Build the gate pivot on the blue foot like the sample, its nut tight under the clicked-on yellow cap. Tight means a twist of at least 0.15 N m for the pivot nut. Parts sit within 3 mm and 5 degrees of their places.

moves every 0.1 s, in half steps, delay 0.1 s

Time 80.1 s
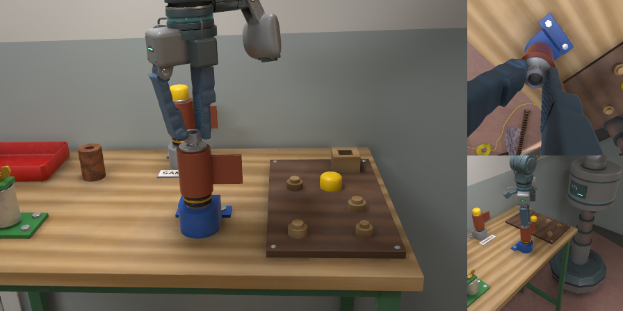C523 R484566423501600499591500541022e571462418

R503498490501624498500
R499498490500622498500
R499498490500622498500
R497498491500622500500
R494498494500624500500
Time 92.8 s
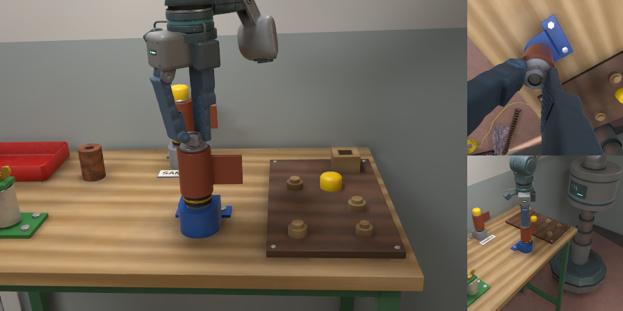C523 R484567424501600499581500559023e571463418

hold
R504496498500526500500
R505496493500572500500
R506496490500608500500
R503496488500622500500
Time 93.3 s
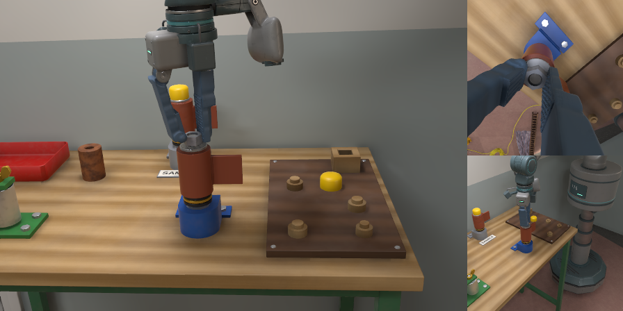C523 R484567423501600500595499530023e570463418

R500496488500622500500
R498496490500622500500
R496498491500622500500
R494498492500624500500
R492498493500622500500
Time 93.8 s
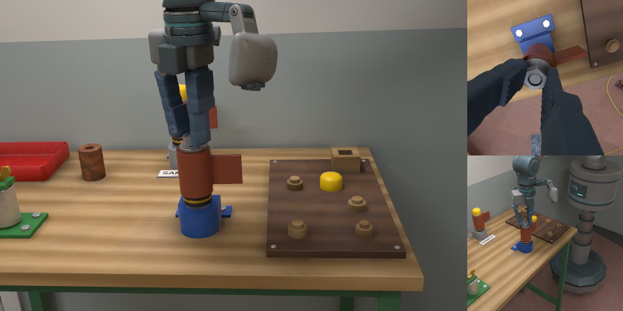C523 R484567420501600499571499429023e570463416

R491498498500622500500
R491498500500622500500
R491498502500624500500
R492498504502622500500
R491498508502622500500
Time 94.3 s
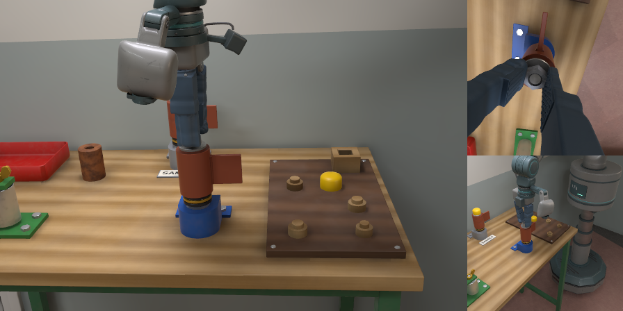C523 R481567419501600499470500405023e569466416

R493498510500622500500
R497498512500624500500
R499498513501622498500
R501498514501622498500
R504498514501622498500
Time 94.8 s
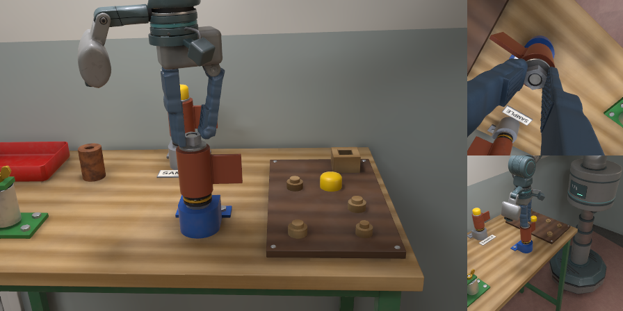C523 R478568421500600499402500482023e568469417

R507498513502622498500
R510498511502622498500
R512498510501622497500
R513498508499624498500
R514498505499624499500
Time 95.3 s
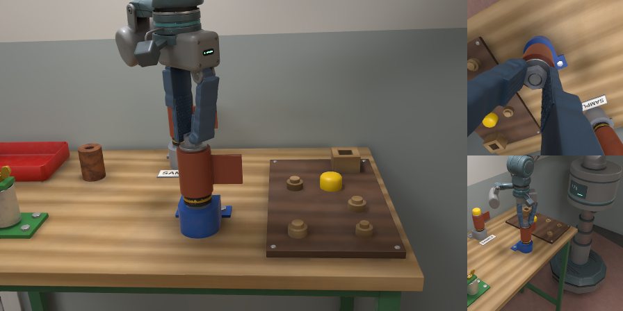C523 R480568424500600500438500579023e568468418

R512498503498596499500
R508498503500550500500
hold
hold
R504496502498500500500
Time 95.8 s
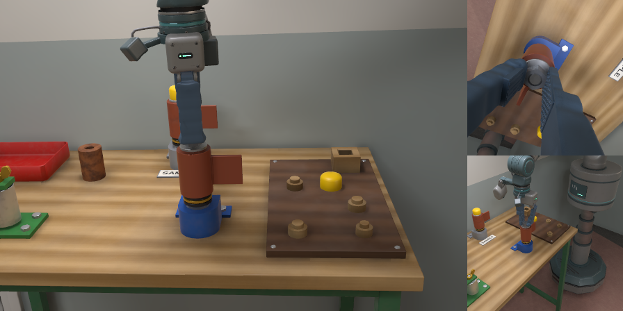C523 R481568425500600500489500599023e569466418

hold
hold
R504496500500500500510
hold
hold
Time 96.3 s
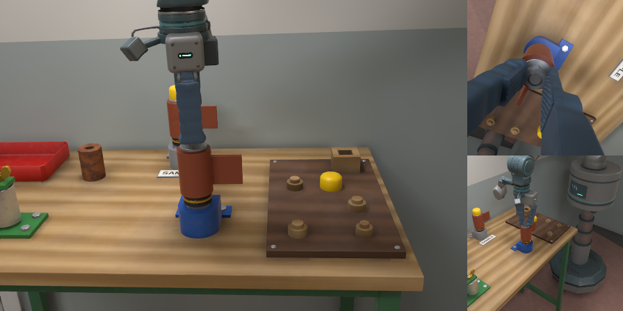C523 R481568425500600500489500599023e569466418

hold
R500498502500474500500
R494498503500428500500
R490498500500392500500
R491496495499378502500
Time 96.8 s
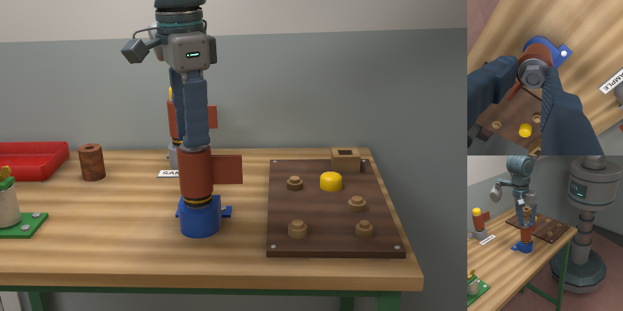C523 R480568425501600500458500591033e569468418

R494496490499376502500
R495496487499376501500
R498498487500376500500
R500498485500376500500
R506496485498378500500
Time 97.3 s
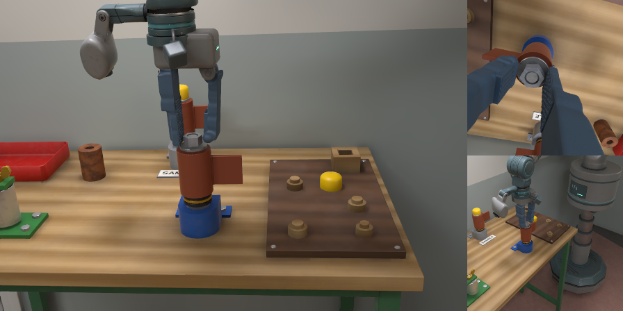C523 R478568422501600500400501504033e567470417

R509496487498378500500
R512496489499378502500
R515496490499376502500
R518496492500376500500
R519498496500378500500
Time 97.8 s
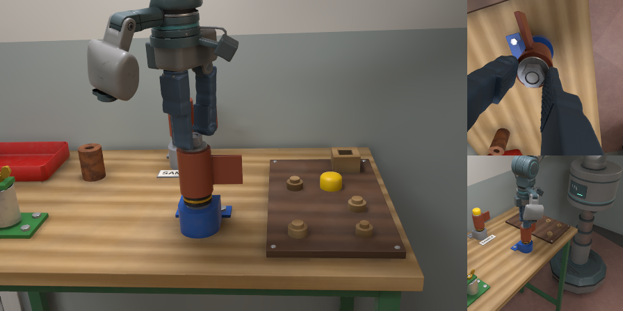C523 R480568419500600500451500413033e568468415

R517496499498378501500
R519496502498378498500
R518496506500376500500
R517498508500376500500
R516496512500378500500
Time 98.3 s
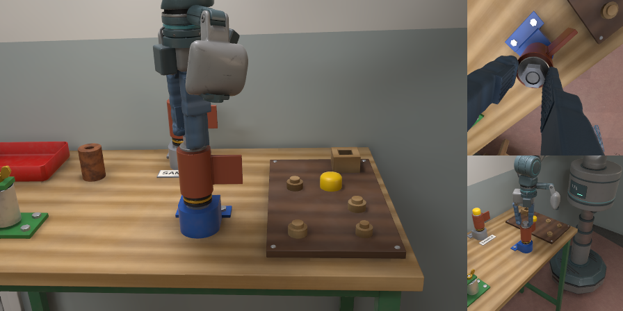C523 R483568419500600500554500416033e570463415

R514498514500378500500
R510496515500378500500
R506496517500376500500
R502496518500376500500
R498498516500376500500
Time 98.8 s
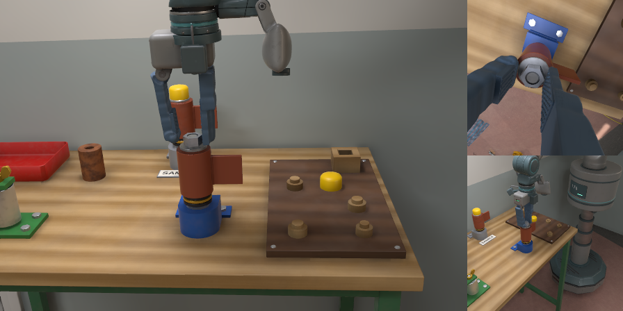C523 R485568422500600500600500509033e571461417

R496498511500404500500
R497498503500450500500
R500496500500486500467
R501496498
hold
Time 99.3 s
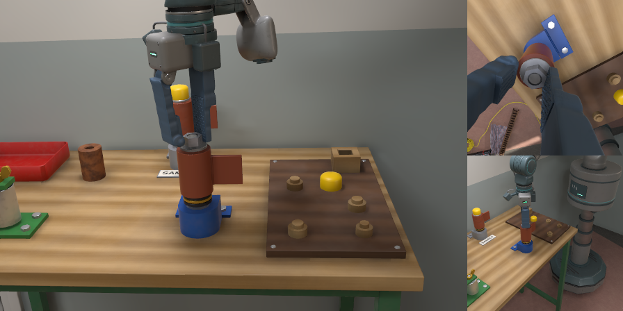C523 R484568424501600500580500561033e570463418

hold
hold
hold
R504498498500526503500
R506498495500570503500
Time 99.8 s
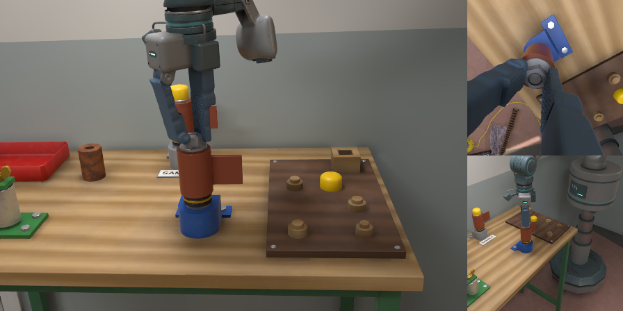C523 R484568423501600500581499559023e570463418

R505498492499604502500
R505498489500616500500
R503498488500616500500
R500498490500618502500
R496498491500618500500
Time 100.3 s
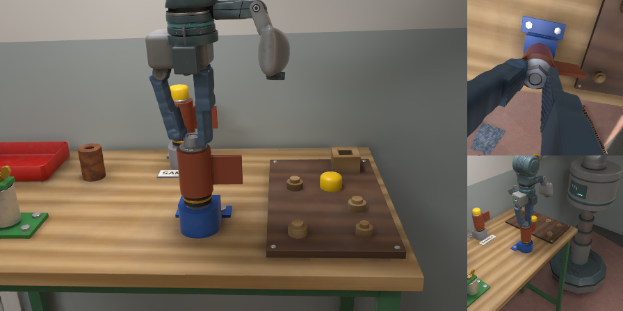C523 R484568421501600500596499472023e571462416

R494498492500618500500
R494498495501616502500
R493498496500616503500
R491498499500618500500
R491498501500618500500
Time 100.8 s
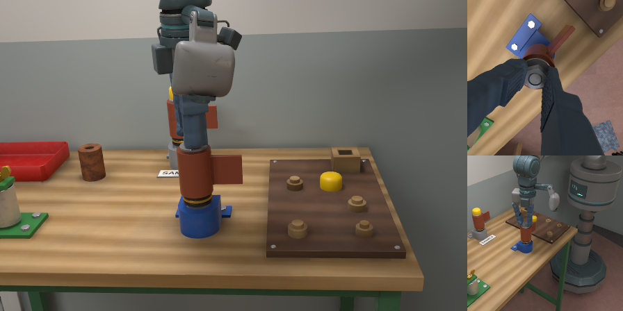C523 R482568419501600500524500403023e570464416

R492498503502618500500
R493498507502618502500
R492498509502618501500
R494498510503616501500
R496498511503616500500
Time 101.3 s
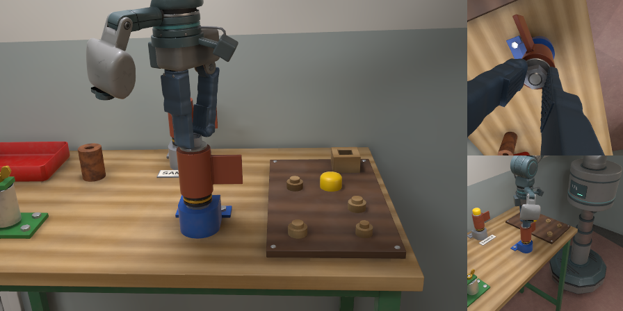C523 R479568420501600499427500431023e568468416

R499498512502618501500
R502498514502618501500
R503498513502618500500
R506498512502618498500
R508498513502616498500
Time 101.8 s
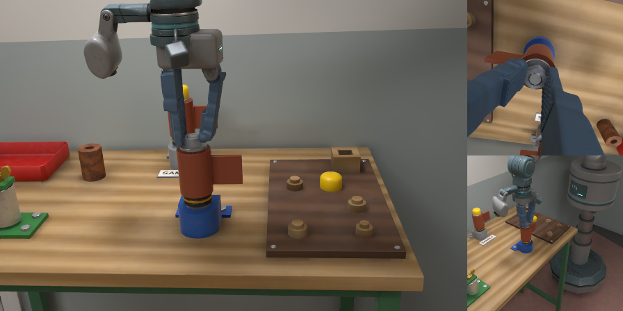C523 R479568422500600500404500528023e568469417

R511498511502606499500
R510498508502588499500
R508498506501566499500
R508498503500548500500
R507498504500534500500
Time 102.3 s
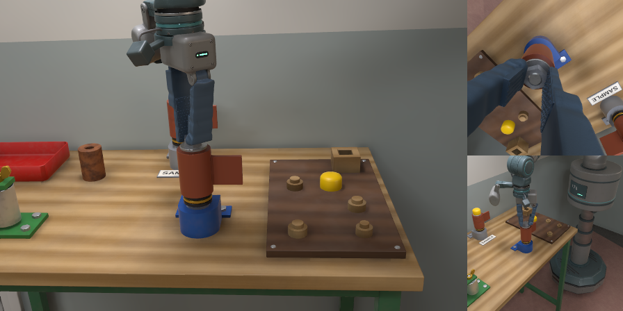C523 R480568424500600500451500587023e568468418

hold
hold
hold
R503498503500502500513
R502498505
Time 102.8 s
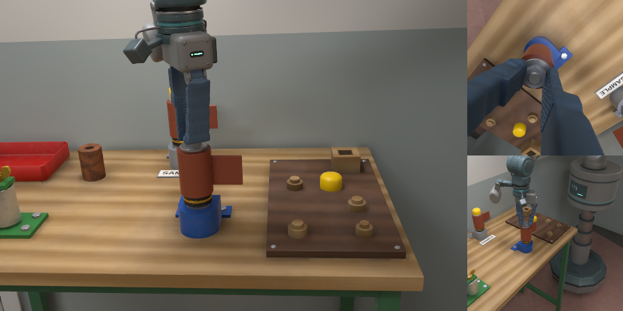C523 R480568424500600499460501592023e569467418

hold
hold
hold
hold
hold
